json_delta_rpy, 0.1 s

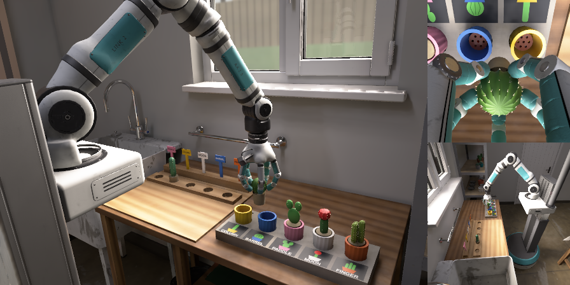R 535 -204 933, 0 1 -100, 81 58 1, 47, tips 0 -30 147, 29 -9 147, 19 26 147, -19 26 146, -30 -10 146. Base. Camera -286 -651 1383, 76 57 -31, 58 -81 -7

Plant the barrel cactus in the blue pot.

{"arm": {"position": {"x": -7.9, "y": -14.8, "z": -0.1}, "grip": 0.20}}
